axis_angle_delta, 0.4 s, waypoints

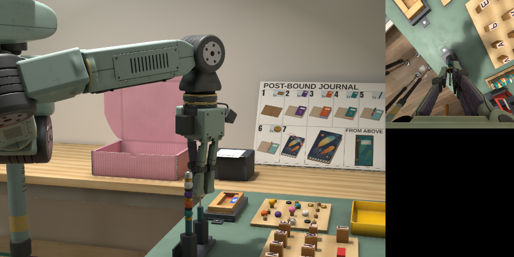R 627 -30 120, 0 0 -100, 83 -56 0, 11. Camera 898 -979 369, -28 95 -14, 96 29 0

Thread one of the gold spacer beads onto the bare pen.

position: 0.0 0.0 -2.5; gripper: 2.6
